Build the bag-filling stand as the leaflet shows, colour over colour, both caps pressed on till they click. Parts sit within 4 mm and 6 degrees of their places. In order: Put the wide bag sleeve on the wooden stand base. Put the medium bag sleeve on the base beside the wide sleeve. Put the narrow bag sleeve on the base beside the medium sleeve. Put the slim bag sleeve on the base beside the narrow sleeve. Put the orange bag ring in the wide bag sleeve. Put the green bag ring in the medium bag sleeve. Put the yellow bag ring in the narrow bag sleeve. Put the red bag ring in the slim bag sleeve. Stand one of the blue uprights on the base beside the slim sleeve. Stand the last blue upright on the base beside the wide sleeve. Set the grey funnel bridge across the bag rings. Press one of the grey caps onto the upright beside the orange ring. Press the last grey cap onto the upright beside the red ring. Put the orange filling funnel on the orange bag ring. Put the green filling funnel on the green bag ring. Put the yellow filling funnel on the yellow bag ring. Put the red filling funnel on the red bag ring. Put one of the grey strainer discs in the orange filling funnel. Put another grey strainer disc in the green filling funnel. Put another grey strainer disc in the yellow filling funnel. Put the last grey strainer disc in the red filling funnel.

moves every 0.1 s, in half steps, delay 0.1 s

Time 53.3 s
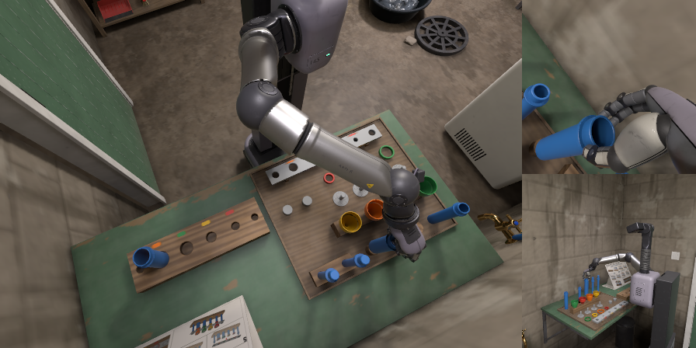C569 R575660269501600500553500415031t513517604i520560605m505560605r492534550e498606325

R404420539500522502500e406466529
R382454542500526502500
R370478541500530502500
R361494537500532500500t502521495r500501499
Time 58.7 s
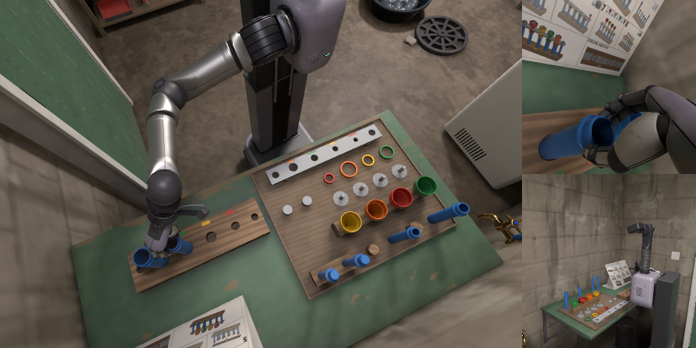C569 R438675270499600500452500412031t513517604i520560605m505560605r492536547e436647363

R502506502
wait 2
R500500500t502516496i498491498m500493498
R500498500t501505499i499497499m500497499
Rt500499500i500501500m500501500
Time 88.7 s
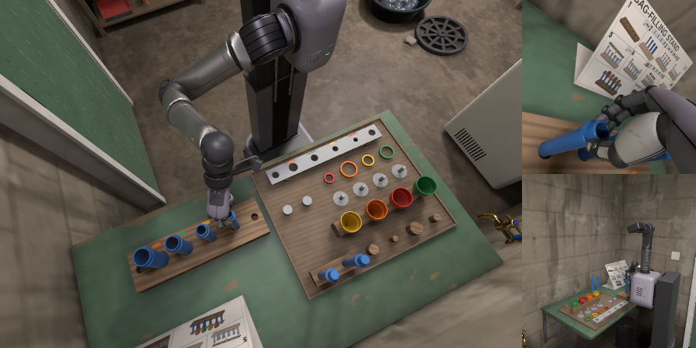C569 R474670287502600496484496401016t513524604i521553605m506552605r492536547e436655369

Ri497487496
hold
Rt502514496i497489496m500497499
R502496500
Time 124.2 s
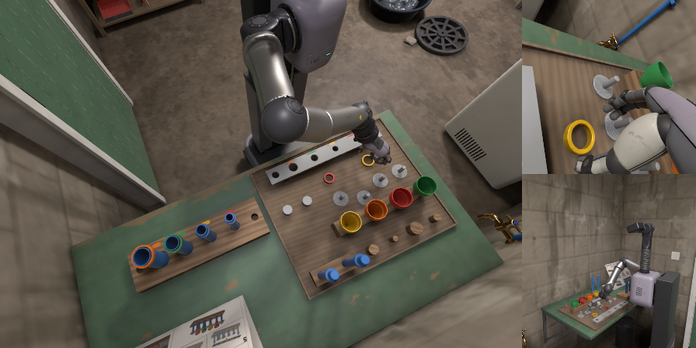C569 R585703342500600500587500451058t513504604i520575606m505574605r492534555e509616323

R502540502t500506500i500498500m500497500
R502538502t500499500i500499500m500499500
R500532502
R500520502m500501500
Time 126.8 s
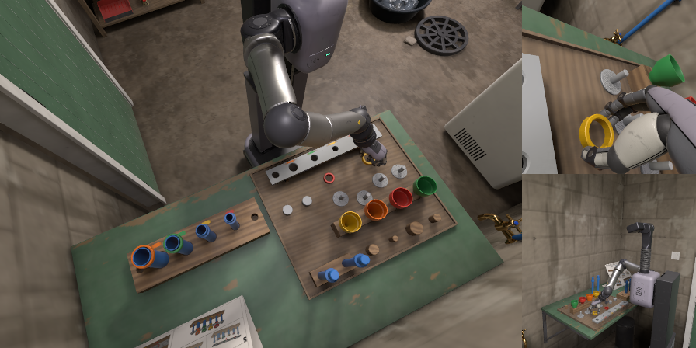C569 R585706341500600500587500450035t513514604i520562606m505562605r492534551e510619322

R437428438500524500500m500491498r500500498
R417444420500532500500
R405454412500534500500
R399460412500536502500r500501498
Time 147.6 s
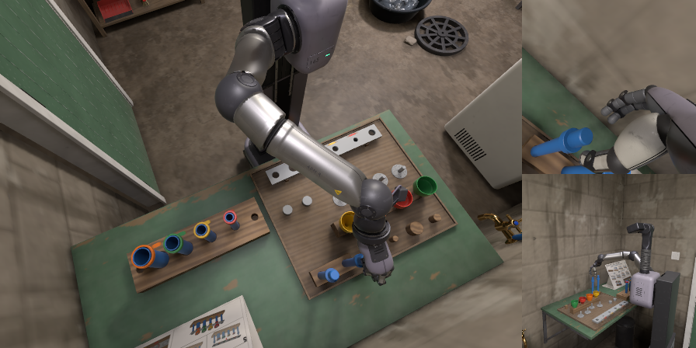C569 R556656259500600500533500406046t513510605i520569605m506568605r492534555e488603327

hold
R503514503i500499500
R505530503
R505542503
R503544503
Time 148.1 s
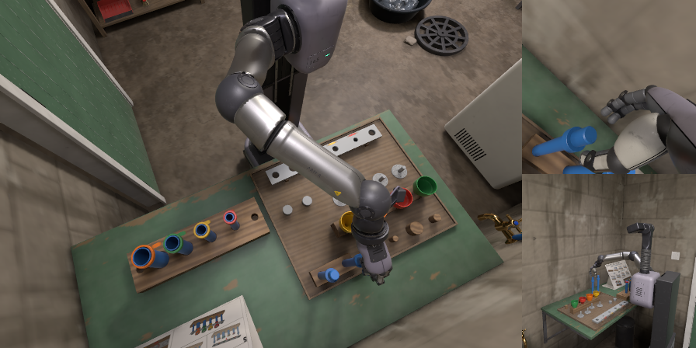C569 R556659259500600500533500406046t513510605i520568605m506568605r492534555e489603327

R501544504
R500544502e500520492
R500542502
R500538502
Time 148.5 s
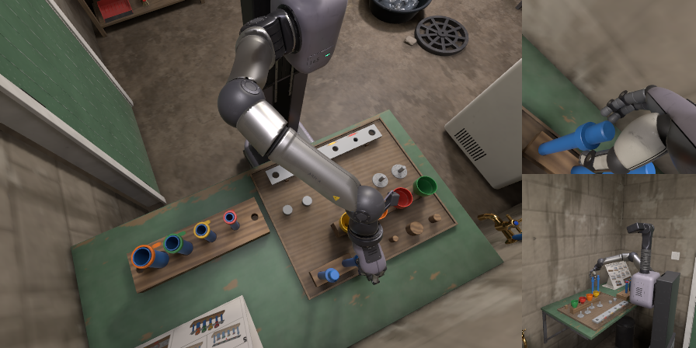C569 R556668259500600500533500406046t513510605i520568605m506568605r492534555e489607325

R500526502
hold
hold
hold
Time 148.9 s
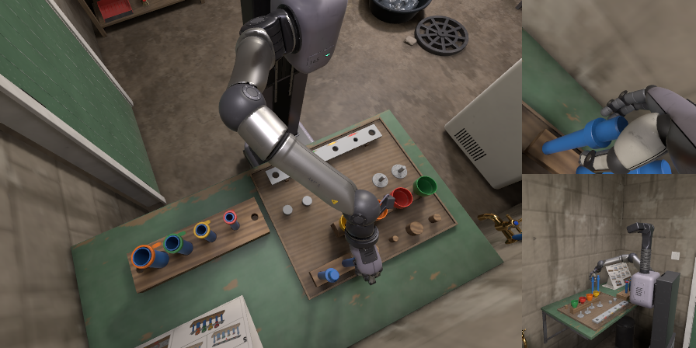C569 R556671258500600500533500406046t513510605i520568605m506568605r492534555e490608325

hold
Rt500505500i500495500m500495500
hold
Rt500505500i500495500m500495500
Rt500504500i500495500m500495500
Rt500504500i500495500m500495500
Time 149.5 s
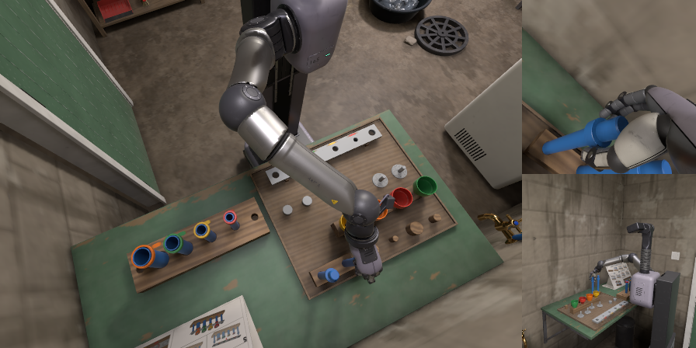C569 R556671258500600500533500406037t513514605i520563605m505564605r492534555e490608325

Rt500504500i500495500m500495500
Rt500505500i500495500m500495500
Rt500505500i500494500m500495500
Rt500501500i500499500m500499500
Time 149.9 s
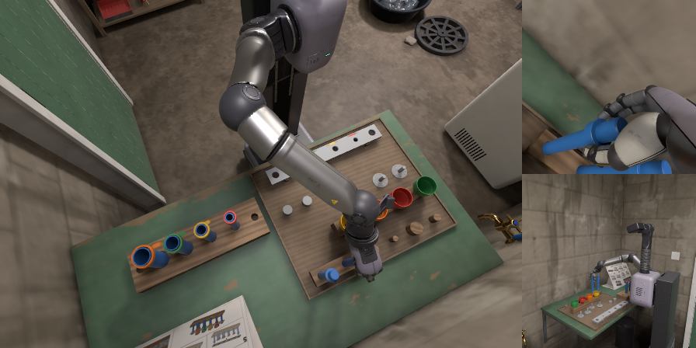C569 R556671258500600500533500406028t513518605i520558606m505558605r492534555e490608325

Rt501509498i499496499m500497499
Rt501518495i499493497m500494497r500500497
Rt502523493i499489497m499490496
R501488504
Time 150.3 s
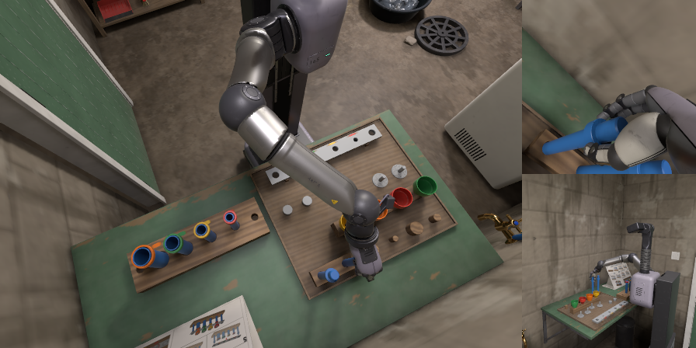C569 R556671258500600500533500406025t513520604i520557605m506557605r492534554e490608325

R501468504i498488497m499489496r500500498
R501446504r500500498
R499432504r500500498
R485428514498502502500
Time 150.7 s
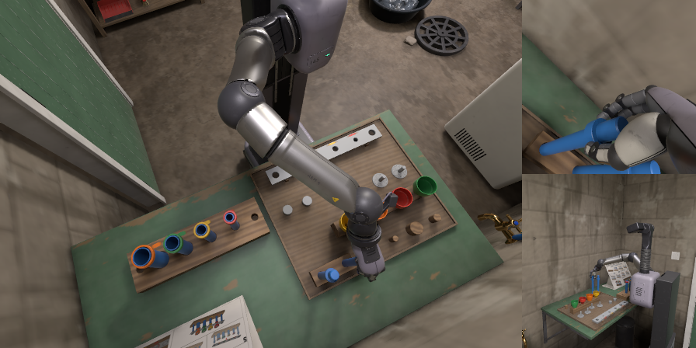C569 R556666259500600500533500406024t513520604i520557605m504557605r492534551e489606326

R457432528500504502500r500500498e447476522
R425444543500508500500e416482529
R397462555500510500500e388494539
R383480564500512500500i498488496r500501498e377506547
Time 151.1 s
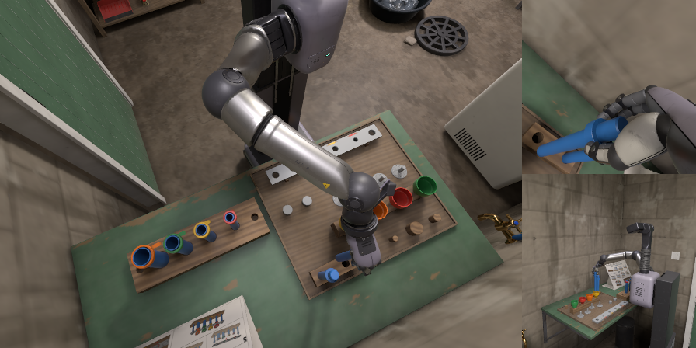C569 R548656263500600500531500405024t513520604i520557605m504557605r492534549e482602329

R378492570500512500500e372526552
R377498572500512500500
R377498572500512502500
R376500570500512502500r500501499
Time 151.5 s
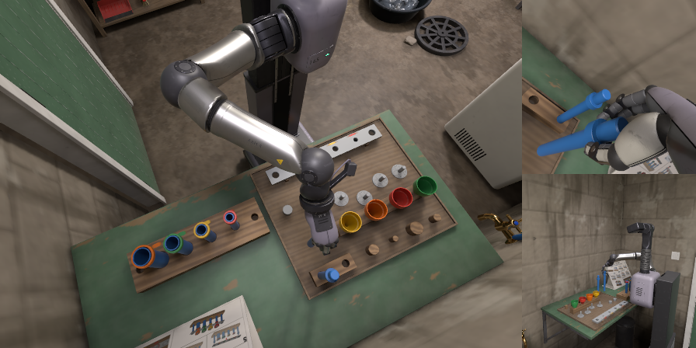C569 R528654273500600499524499403024t513520604i520556605m504556605r492535547e461605337

R378500572502512502500
R378502570502512500500
R380502569502512500500e431654577
R389504563500512502500
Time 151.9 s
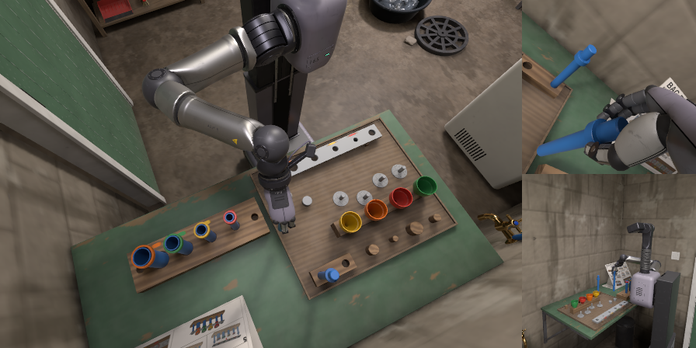C569 R507654284501600499517499402024t513520604i520556605m504556605r492536546e443622348

R401510554501512504500
R425518541501510504500t501522493m501490496
R451532527
R472532514
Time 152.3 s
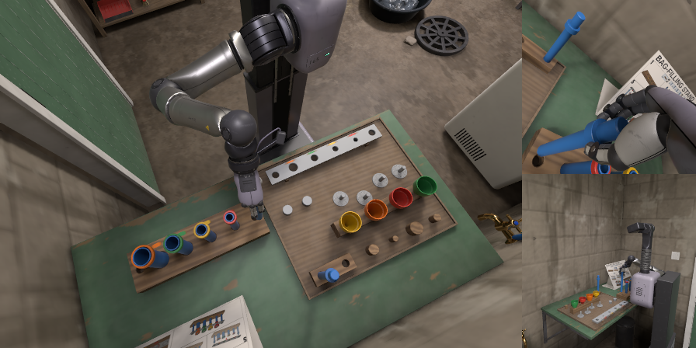C569 R492656292500600499512499401024t513520604i520556605m505556605r492536546e437643359

R489522506
hold
hold
hold
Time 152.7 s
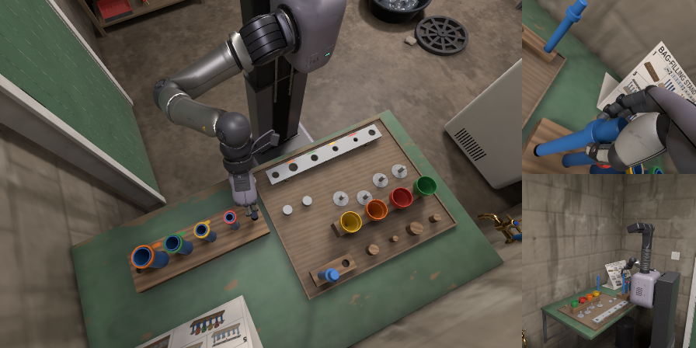C569 R490660294500600500511500401024t512520604i520556605m505557605r492536546e436647363

hold
hold
hold
R504500499
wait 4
R500500500
R500504500
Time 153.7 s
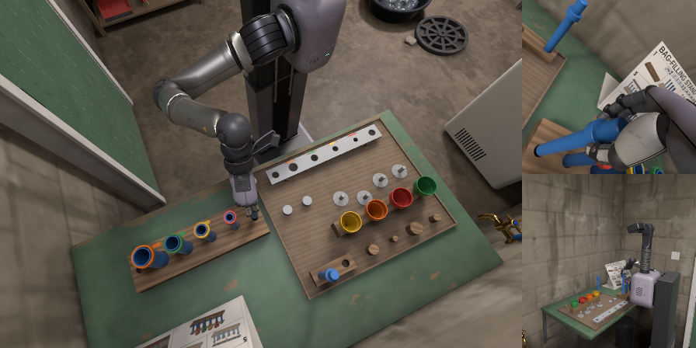C569 R490660293500600500511500401024t512520604i520556605m505557605r492536546e436647363

R500508498
R500512498
R500512498
R500514500
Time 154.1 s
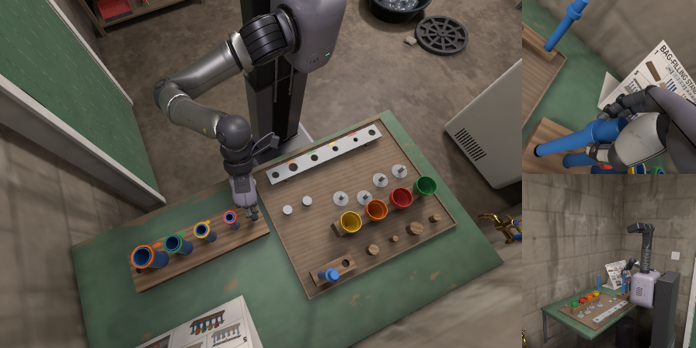C569 R490662293500600500511500401024t512520604i520556605m505557605r492536546e436648364

R502512500
R502514502
R502512502
R502512502
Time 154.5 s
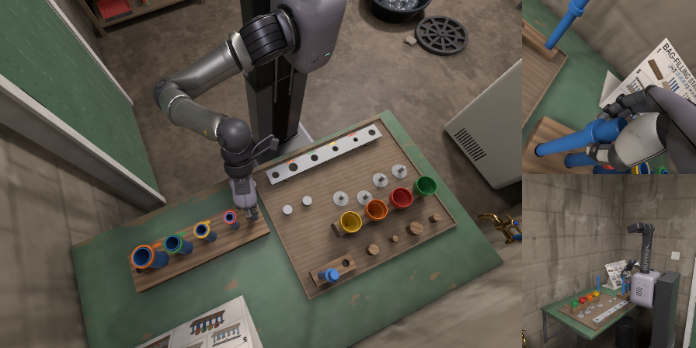C569 R489664293500600500511500401024t512520604i520556605m505557605r492536546e436648364

R502512500
R502512500
R502514500
R502514502
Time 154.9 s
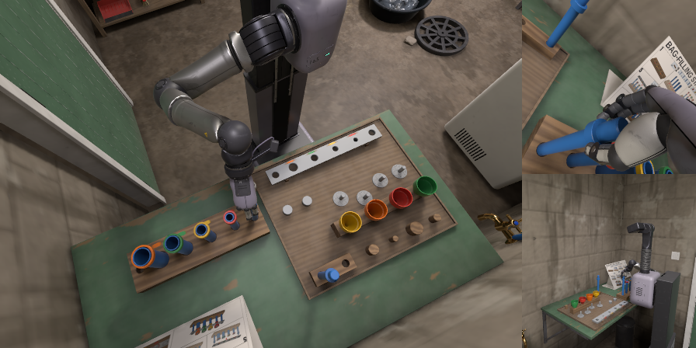C569 R489667293499600500511500401024t512520604i520556605m505557605r492536546e436649365

R502514502
R502512502
R502512502
R502512502
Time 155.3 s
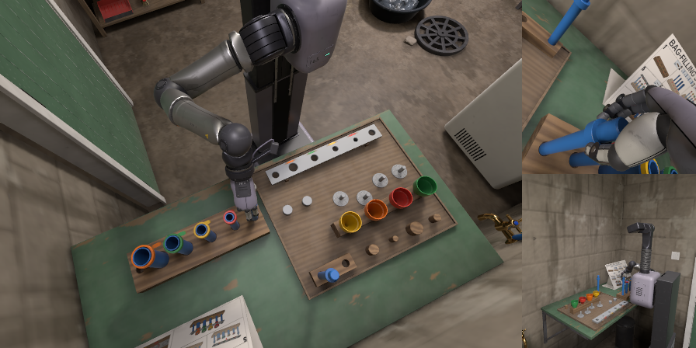C569 R489669293499600500511500401024t512520604i520556605m505557605r492536546e436650366

R502510502
hold
hold
hold
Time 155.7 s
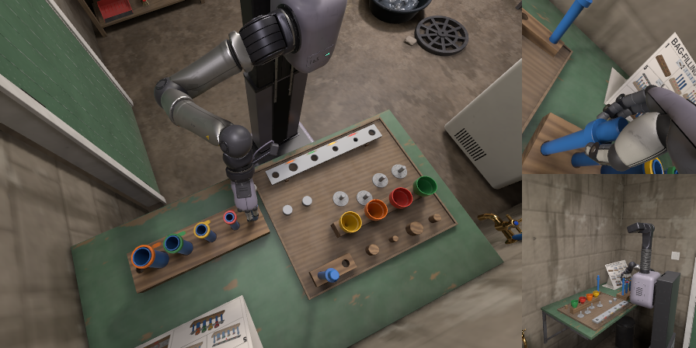C569 R490671293500600500511500401025t512519605i520557605m506557605r492536546e436650367

Rt502517496i499491498m500492497
R502498500t501506499i500497499m500497499
Rt500499500i500501500m500501500
Rt500498500i499502500m500502500
Rt500497500i499503500m500503500
Rt500496500i500504500m500504500
Rt500492500i500510500m500510500r500499504
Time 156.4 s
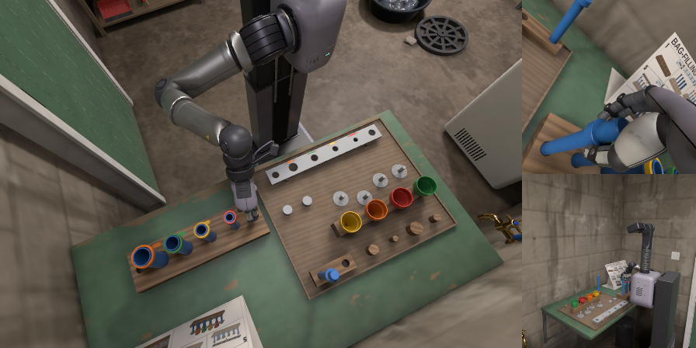C569 R490671293499600500511500401032t512516605i520560605m506560605r492536546e436650367

Rt500494500i500508500m500508500r500499505
Rr500500506
R502492502r500499505
R500470502r500499504
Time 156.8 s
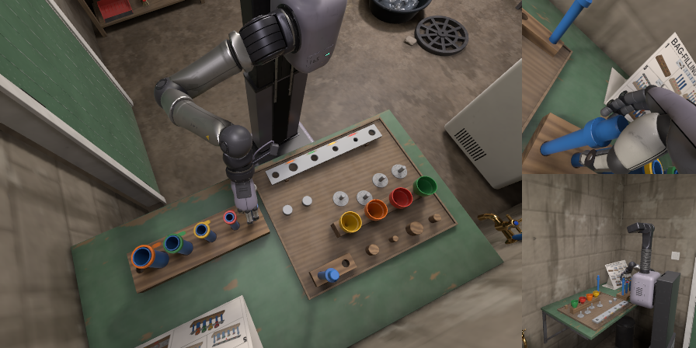C569 R490670293499600500511500401045t512510605i520568605m506568605r492535553e436650366

R502446502
R504424499
R512418491
R531428475
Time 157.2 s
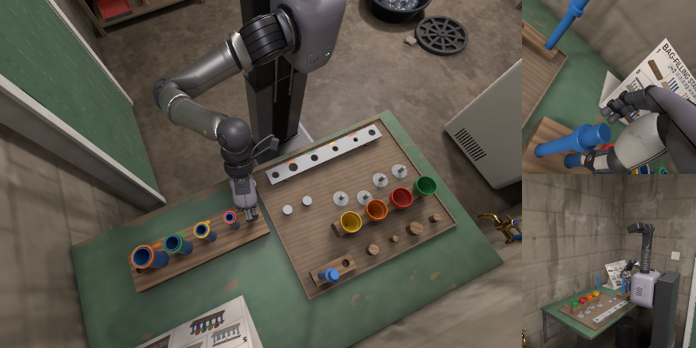C569 R490660293500600500511500401046t512510605i520568605m506568605r492534555e436646363

R555446453500498500500
R579470432502496500500
R596484416500494500500
R605494409500494498500
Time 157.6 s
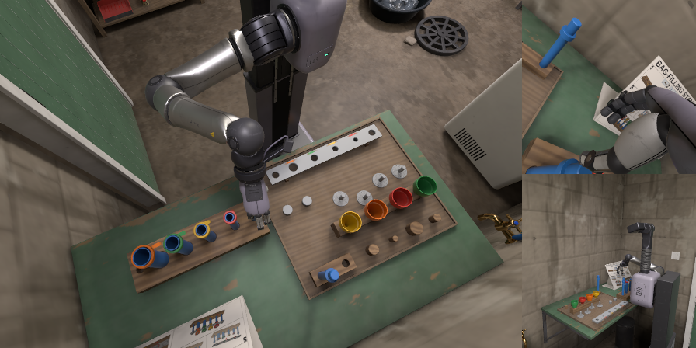C569 R498654285500600500512500401046t512510605i520568605m506568605r492534555e438635355

R609496407
R609498407500496498500
R607498407500494498500
R607498407498494498500
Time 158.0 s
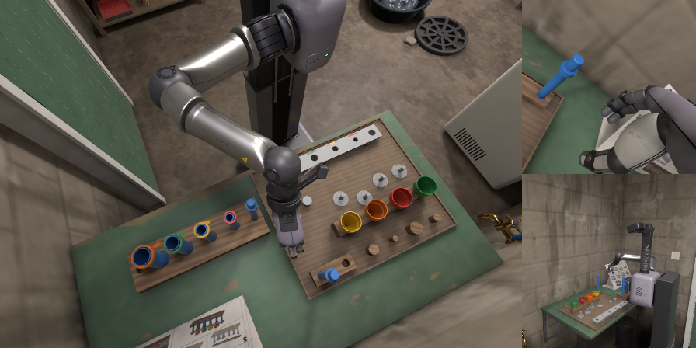C569 R515653269500600501515501401046t512510605i520568605m506568605r492534555e451614342

R604498412498494498500
R592500425
R575506439498496498500
R554518456
